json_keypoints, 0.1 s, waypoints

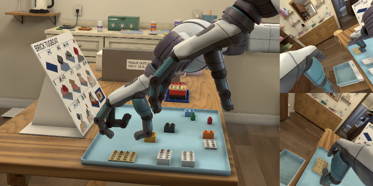R 775 356 58, 0 1 -100, 99 12 0, 31, tips 24 23 135, 24 93 137, 8 54 93. L 582 542 215, 0 0 -100, -94 -33 0, 119, tips 22 14 152, 30 -130 154, 6 -130 154. Base. Camera 458 1436 438, 24 -94 -23, -97 -26 4
{"right": {"points": [774.7, 355.1, 178.2, 749.3, 352.6, 58.2, 800.0, 359.0, 58.2], "thumb": [23.8, 22.5, 134.8], "index": [24.0, 93.5, 137.1], "middle": [8.4, 54.5, 92.7]}, "left": {"points": [582.1, 542.7, 335.0, 516.2, 519.5, 215.2, 647.4, 565.3, 214.8], "thumb": [21.5, 13.6, 151.9], "index": [29.9, -129.6, 153.6], "middle": [5.8, -130.1, 154.5]}, "base": [0.0, 0.0, 0.000]}

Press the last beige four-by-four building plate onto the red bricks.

{"right": {"points": [775.2, 354.2, 145.5, 749.2, 352.0, 25.5, 801.5, 358.0, 25.6], "thumb": [23.7, 22.4, 135.5], "index": [24.1, 94.4, 137.0], "middle": [8.3, 54.5, 92.8]}, "left": {"points": [582.6, 541.8, 335.5, 516.4, 519.3, 215.7, 648.0, 564.0, 215.2]}, "base": [0.1, -0.2, 0.000]}
